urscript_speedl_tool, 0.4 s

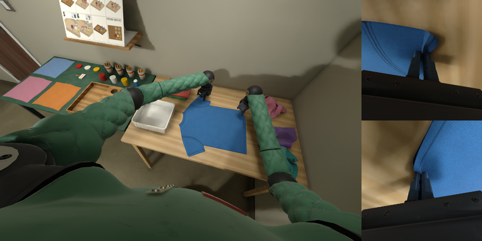R 429 808 587, 0 100 0, -85 0 -53, 3. L 169 808 722, 0 100 0, 72 0 69, 9. Base. Camera 1603, 0 84 55, 100 0 0

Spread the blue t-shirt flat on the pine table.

speedl(in_tool([0.000, 0.004, 0.000, 0.00, 0.00, 0.00]), a=5) # right
rq_move(242) # right
speedl(in_tool([0.000, -0.009, 0.000, -0.01, 0.00, 0.00]), a=5) # left
rq_move(237) # left
set_base([0.000, 0.000, 0.000])
